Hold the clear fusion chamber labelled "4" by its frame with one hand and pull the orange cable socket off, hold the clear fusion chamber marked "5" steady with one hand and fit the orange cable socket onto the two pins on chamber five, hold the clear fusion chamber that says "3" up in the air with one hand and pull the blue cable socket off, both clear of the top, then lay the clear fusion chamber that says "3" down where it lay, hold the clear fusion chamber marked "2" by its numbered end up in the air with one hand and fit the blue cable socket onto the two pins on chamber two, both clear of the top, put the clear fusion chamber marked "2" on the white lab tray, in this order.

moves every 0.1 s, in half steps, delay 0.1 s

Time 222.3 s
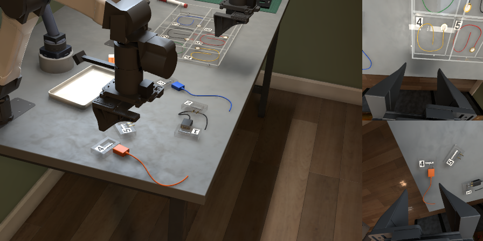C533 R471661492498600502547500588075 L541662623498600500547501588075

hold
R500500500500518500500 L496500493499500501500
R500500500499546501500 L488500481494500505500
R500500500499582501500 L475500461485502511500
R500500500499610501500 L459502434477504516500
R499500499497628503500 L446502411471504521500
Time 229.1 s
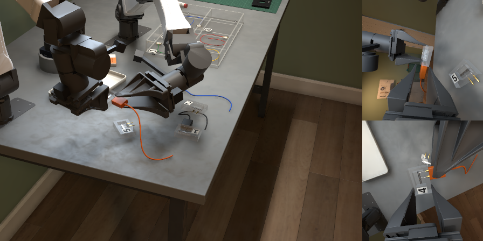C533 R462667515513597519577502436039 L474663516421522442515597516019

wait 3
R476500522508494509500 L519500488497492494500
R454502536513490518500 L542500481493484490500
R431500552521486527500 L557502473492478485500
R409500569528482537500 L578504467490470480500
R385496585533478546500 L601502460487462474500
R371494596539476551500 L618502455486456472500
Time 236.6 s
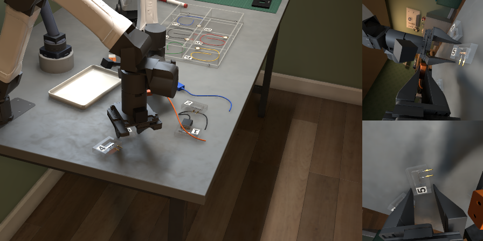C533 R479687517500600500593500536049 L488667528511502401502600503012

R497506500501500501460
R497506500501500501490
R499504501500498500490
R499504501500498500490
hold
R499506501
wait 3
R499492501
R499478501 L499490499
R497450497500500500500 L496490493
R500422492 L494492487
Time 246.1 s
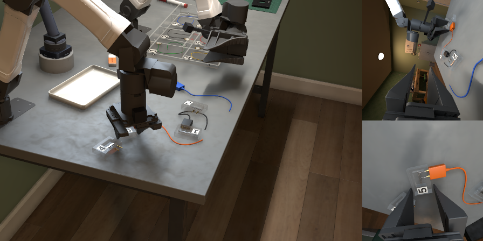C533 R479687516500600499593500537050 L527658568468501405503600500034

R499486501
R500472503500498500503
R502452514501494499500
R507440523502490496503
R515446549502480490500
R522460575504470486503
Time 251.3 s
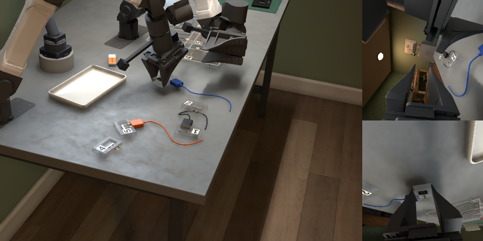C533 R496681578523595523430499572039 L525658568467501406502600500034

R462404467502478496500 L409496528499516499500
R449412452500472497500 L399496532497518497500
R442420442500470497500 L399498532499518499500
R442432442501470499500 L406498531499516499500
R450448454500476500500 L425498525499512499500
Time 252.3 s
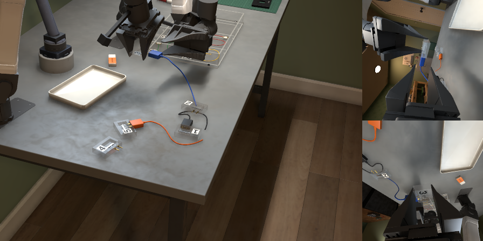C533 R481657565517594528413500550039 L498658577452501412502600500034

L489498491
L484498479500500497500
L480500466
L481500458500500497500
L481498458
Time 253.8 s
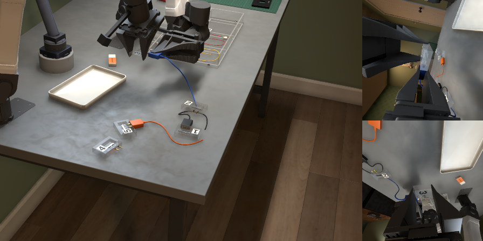C533 R481657565517595528413500550039 L492659567452502412504600500012

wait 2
R473498509505496509500 L519498491499490499500
R450502519508494520500 L539496483497480497500
R424504523510492532500 L554494476499470496500
R399504532514490542500 L574492468497460494500
R376502539517488552500 L592490462496452493500
R358502543518488559500 L608488459496444493500
hold
R448494512 L533494486497482497500
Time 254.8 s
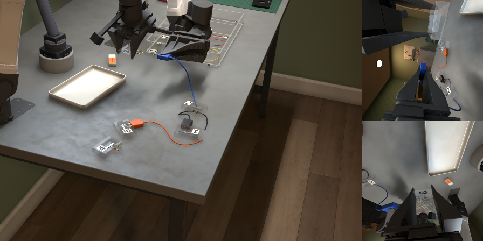C533 R468658569499594534412483545039 L502658563468502405506600500012

R490492501
R497494503503500500500
hold
hold
hold
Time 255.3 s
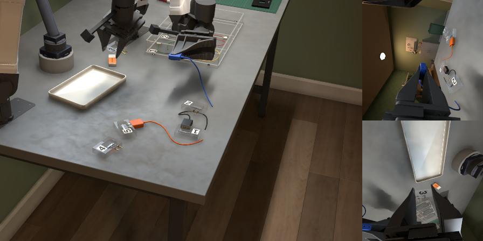C533 R462658571490593535414474543039 L505657561475502403507600500012

hold
hold
hold
R514502506500504497500 L510500502501500499500
R531508510499508493500 L518498505504504499500
R561522517495516486500 L529496514509512498500
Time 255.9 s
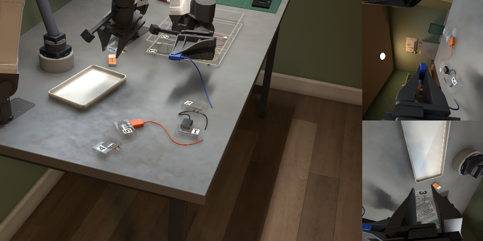C533 R463658571490593536414474543039 L506657562475502403507600500012

R588534523492522480500 L543492523513520496500
R608544526491528476500 L555488531516526494500
R615548528489530473500 L561488534519530494500
R613548530489528473500 L558486537517530495500
R608548529490526474500 L552482537514528495500
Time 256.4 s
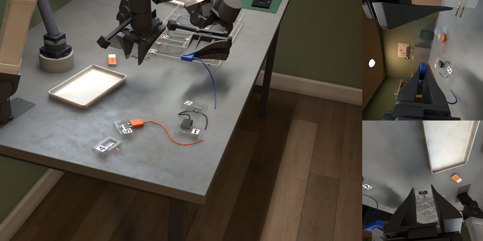C533 R480665575508595530420488558039 L515658566462513409510599510012

R587556524492522480500 L537484532510522496500
R561562517495516486500 L524486524507516499500
R536564510
R520560507 L505492506
R507552505499500499500
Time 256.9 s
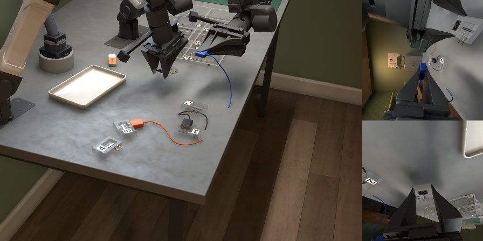C533 R497677578524594522428502570039 L523656571449523417515597518012

R501540504
R501528501
R501520501500500500521
R501510501
R500504503
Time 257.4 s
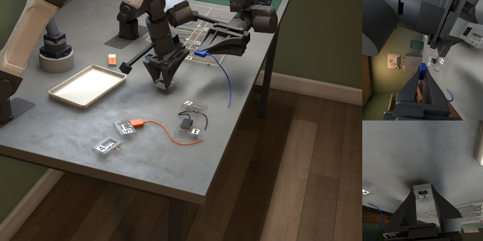C533 R498685579525594522428503570046 L523656572449523417515597518012

hold
R499504501
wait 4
R499494501
R499484499
R502470493497502500500
R505458487496504498500
R506452468494506497500
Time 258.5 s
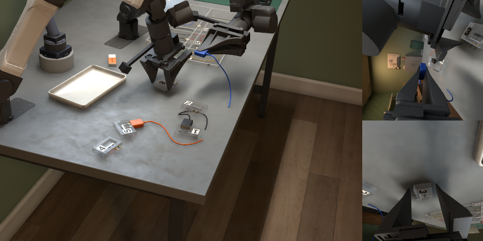C533 R497684578524595521429503570060 L523656572449523417515597518012

R506454444493510495500
R512462421487514495500
R520472412483520494500
R526482409478522496500
R534488412478524496500
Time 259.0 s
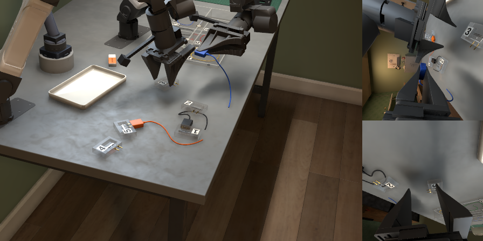C533 R499676566528595512435510575060 L523656572449523417515597518012

R539488418478524496500
R541494423478524496500
R536498432480524496500
R532500444483526496500
R527498459489526497500
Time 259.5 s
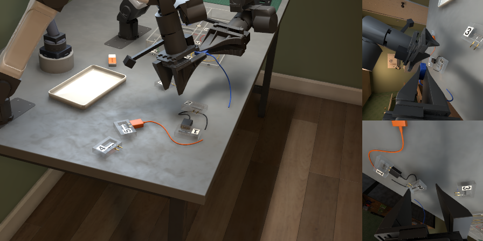C533 R506674550531595492449524582060 L523656572449523417515597518012

R522498474494528497500
R515500487500530497500
R510500496504532496500
R506502500509534495500
R503502503510534493500
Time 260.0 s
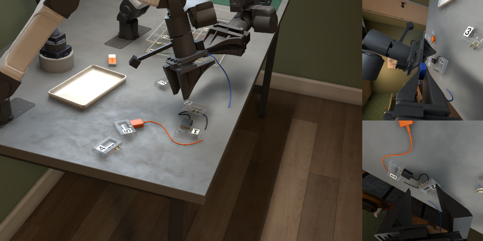C533 R510674544530594482467528590060 L523656572449523417515597518012

R503502503510534493500
R504502504509532495500
R505500506509532495500
R504502507510532493500
R504502507510534493500
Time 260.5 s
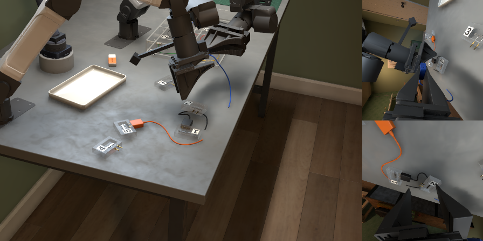C533 R511674545530593482491522597060 L523656572449523417515597518012

R505502506510534493500
R507500507510534493500
R507500507510534493500
R507502510512534495500
R507502510512536495500
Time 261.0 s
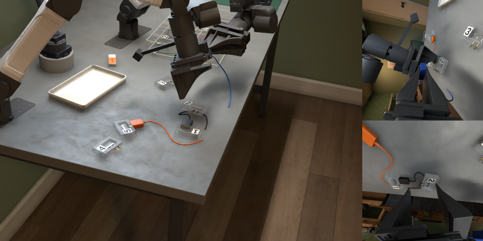C533 R512674547531593482516514598060 L523656572449523417515597518012

R508502512513538494500
R508502515513540494500
R512504519513538494500
R515502522512536495500
R511502515507526496500
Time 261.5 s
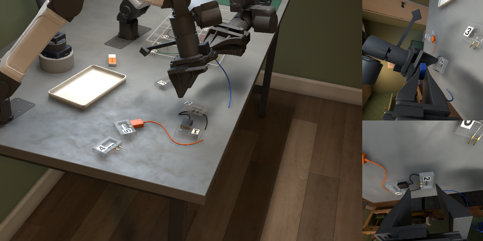C533 R514674551531593482542504591060 L523656572449523417515597518012

hold
R501502504501506499500
hold
hold
R500522503494500503500
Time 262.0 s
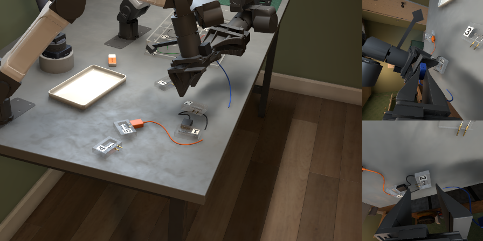C533 R515674552531593482552500585060 L523656572449523417515597518012

R504540502491498505500
R504554502490498507500
R504558499490500507496
R506548500
R504536502
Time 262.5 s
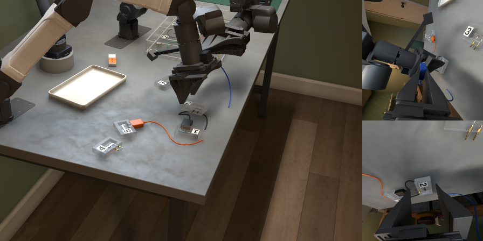C533 R515681552528593477552506585056 L523656572449523417515597518012

R501524501
hold
hold
R497510500499500501460
R497510500499500501460
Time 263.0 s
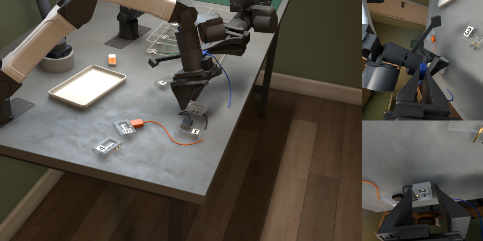C533 R516685552528593476552506585056 L523656572449523417515597518012

R499508501499500501460
R500506500499500501490
R500506500499500501490
R499506501500500500490
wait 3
R499506501499500501500
hold
hold
R500494500
R499480501
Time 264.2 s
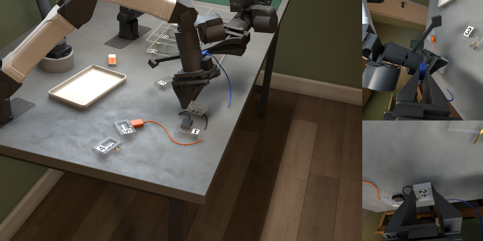C533 R516685552528593476552507585039 L523656572449523417515597518012

R497456503500498500500
R492438500500496497500
R479430500502488496500
R465428500503478492500
R446440497502468490500
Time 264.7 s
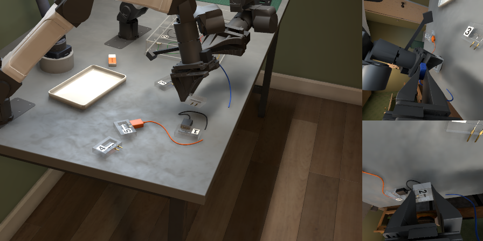C533 R514678552528593476550507586039 L523656572449523417515597518012

R432456497503460489500
R425470495503456489500
R421478496503454489500 L501496499497502500500
R419478498502454490500 L493496493497504500500
R418478496502454490500 L481498485499506501500
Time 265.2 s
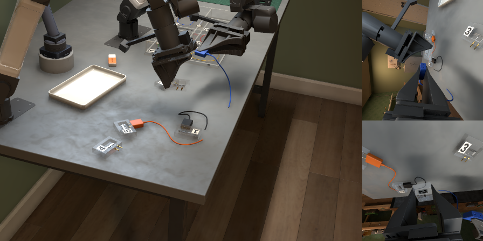C533 R501668551540591488525502597039 L522656571448523417515597517012

R421476496503454489500 L459498470499512501500
R421476496503454489500 L433498453499520501500
R419476500503452489500 L412498442499526501500
R419478500503452489500 L401498436499528501500
R419478500503454489500 L397498434501528501500
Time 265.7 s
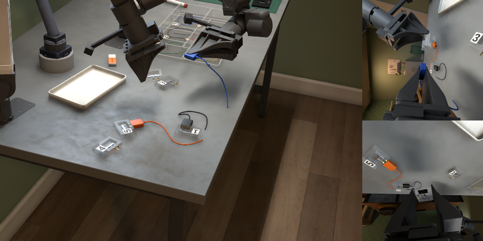C533 R484664550547588504492500600039 L513656565440522423517597515012

R421478499503454489500 L396500433501528501500
R424478499503456489500 L394500431500528500500
R428480498503458489500 L397502428500528500500
R441486497503466492500 L403502432500526500500
R458490498502476493500 L411502438500524500500
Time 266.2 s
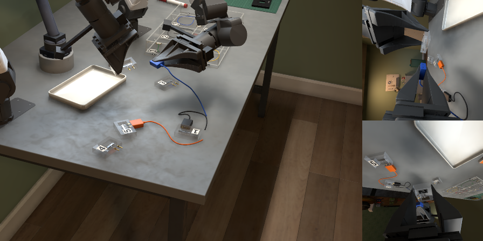C533 R467659550549584522460499592039 L491655551426522437519597511012

R476494500 L430500453500518500500
L451500466500514500500
L470500479
hold
hold
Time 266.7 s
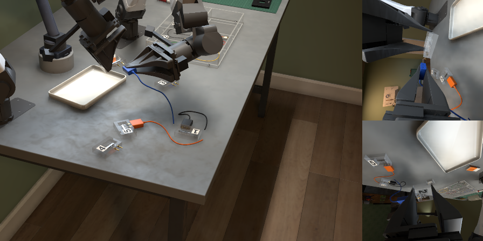C533 R462658550549583527451500587039 L477655542418522447520598509012

hold
hold
R505496493500498497500
R511496488500500494500
R513494485
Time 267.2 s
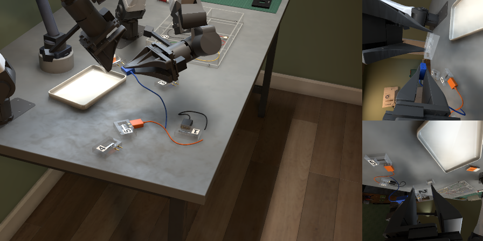C533 R462658550549583527451500587039 L476655542418522448520598509012

R513494488500502494500
hold
hold
hold
R509494498500500494500
R510494496497502494500
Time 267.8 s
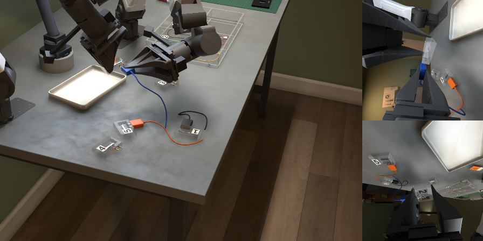C533 R463658548551582526452501588039 L476655542418522448520598509012

R509494495
R509496495
R509494495497502494500 L500502497
R515494489495504494500 L497502500501502501500
R525488472488510492500 L488500508507504507500
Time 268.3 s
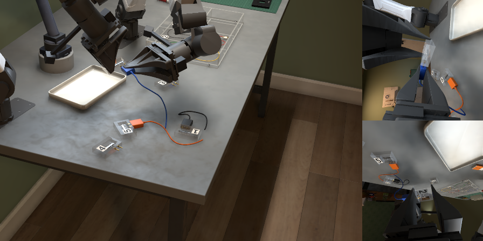C533 R464658547552582525453503588039 L476655542418522448520598509012

R536482456481516491500 L477496516511506515500
R538480455482518484500 L475492517
R539480457486518475500 L476492519511506515500
R537480458487516474500 L476492519511508515500
hold
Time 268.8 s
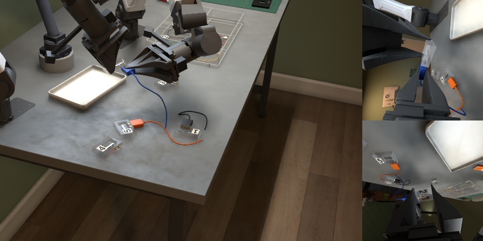C533 R465658546553582523454505589039 L476655542417522448520598509012

hold
hold
R552472429478526482500 L460488528515510522500
R566464403470534482500 L446482538520514531500
R578454375462544475500 L432476551526518541500
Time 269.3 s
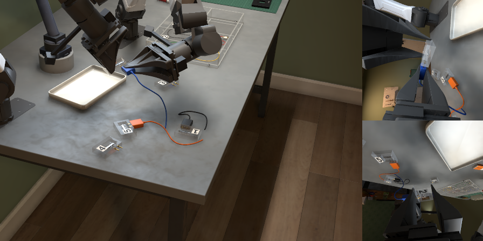C533 R465658546553582523454504589039 L476655542417522448520598509012

R589446354451554464500 L424468559532520547500
R597436348444562451500 L421462561534522550500
R600430345440568446500 L419458563534522553500
R596432338443560452500 L418454561
R592436330450550459500 L416454560534522553500
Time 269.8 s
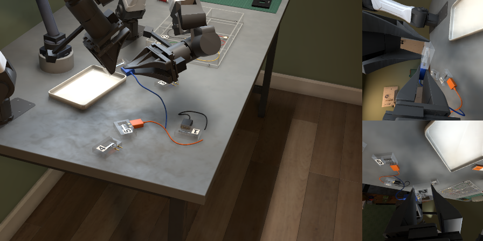C533 R465658545550584522455503589039 L475656543417522449520598509012

R593436332447552456500
R594438345443558452500 L425456557
R587448370446554455500 L437460549528518545500
R574458395455544462500 L449468539522514536500
R562468417465534470500 L460478531516510529500
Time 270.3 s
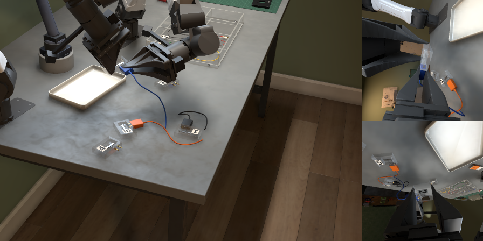C533 R465657544548584526453499588039 L474656544416522450519598511012

R548478440473526476500 L472486520509508519500
R532484463482516484500 L485492511504506510500
R516490488492508491500 L499496501499502501500
R498496510501500499500 L513502494495498494500
R483498529511494506500 L523508487491496490500
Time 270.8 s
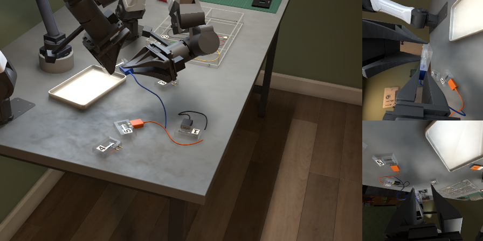C533 R464657545547584527452499588039 L475655543417522448520597510012

R480500529511492506500 L520508487492496488500
L519508488
hold
R482502525511494506500
hold
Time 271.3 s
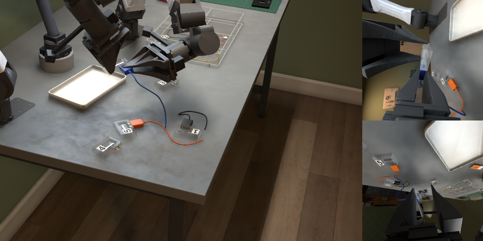C533 R464657546547584528452498588039 L476655542417522448521597508012

R483502523 L516510491
R492498512506496503500 L509506495499498496500
R501496501501498499500 L503502497500500500522
R501496499500500497500 L501500499
hold
hold
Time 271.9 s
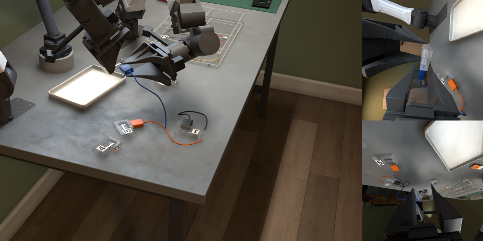C533 R464657545548584527452499588039 L475655542417522448521598508034

L506500500
L513498505
L522494512
R497500508500504500500 L539486522500498500500
R491502517501508501500 L550480528
R479510530500520506500 L547480528
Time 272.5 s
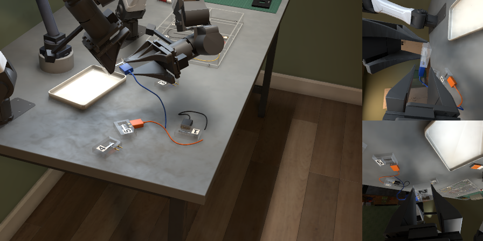C533 R464657546548584527453498588039 L479654544418522448521597508034

R467518544498530507500 L534482523
R458524555497536511500 L518488514
R453526559497540511500
R452526560497542511500
R450528561497544511500
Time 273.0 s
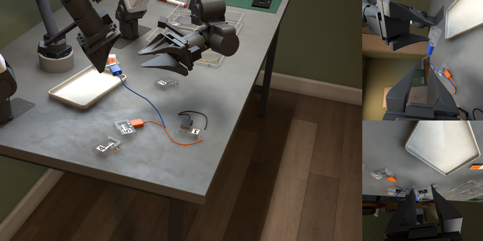C533 R457661555546587517472497596039 L485651548418523448521597509034

R449532560496544514500
R448532558496544514500
R448532558496542514500
R450532558497540511500
R462540551498534510500
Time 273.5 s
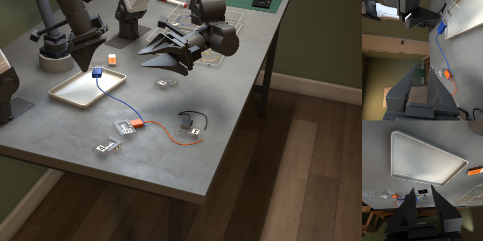C533 R446668568539592501503498600039 L485651548418523448521597509034

R473552538498526507500
R485560522
R492562510
R499554501
R500542500
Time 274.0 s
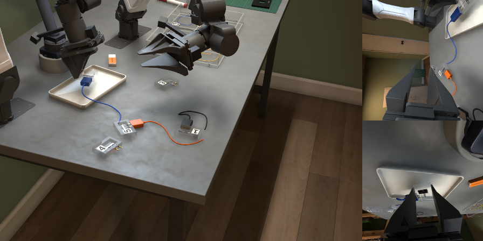C533 R440679575534594494520499598039 L485651548418523448521597509034

R501528501
R503518500
R503510500
hold
hold
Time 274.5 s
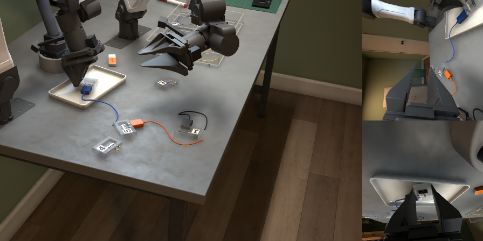C533 R440684575534594494520499598039 L485651548418523448521597509034

hold
R501506499499500499517
hold
R501506499
hold
R501502499
R499482499
R499456499500500500500
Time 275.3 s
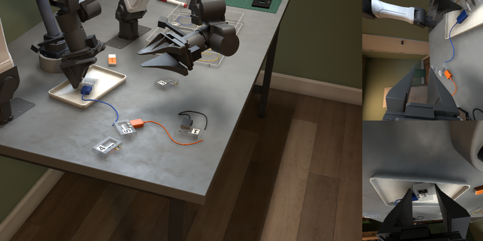C533 R441684575534594494520499598056 L485651548418523448521597509034

R500422500
R500400503
R499402501
R496416498501500501500
R497446497
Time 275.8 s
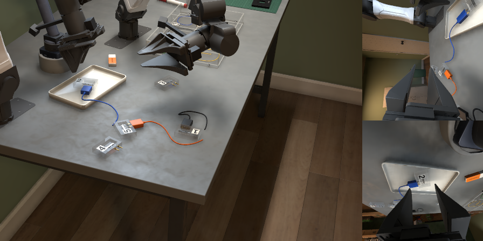C533 R440670575534594494520499598056 L485651548418523448521597509034

hold
hold
R499494501501500499500
hold
hold
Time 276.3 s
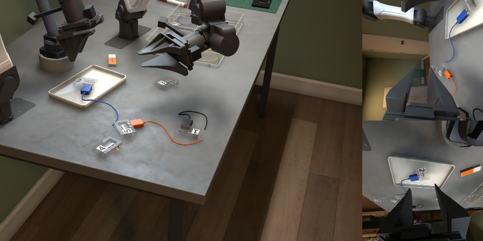C533 R440663575533594494520500598056 L485651548418523448521597509034

hold
hold
hold
hold
hold
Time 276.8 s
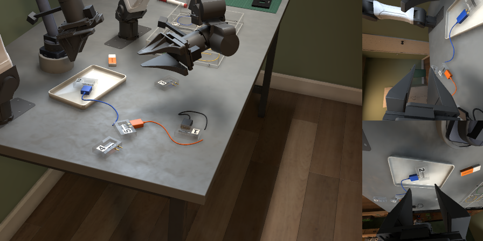C533 R440663575533594494520499598056 L485651548418523448521597509034

hold
hold
hold
hold
hold
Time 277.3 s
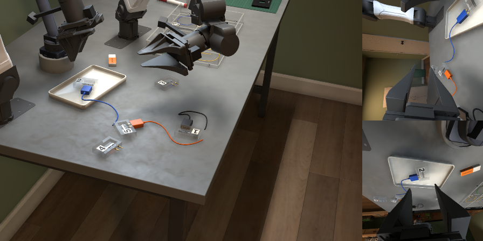C533 R440663575533594494520499598056 L485651548418523448521597509034

done
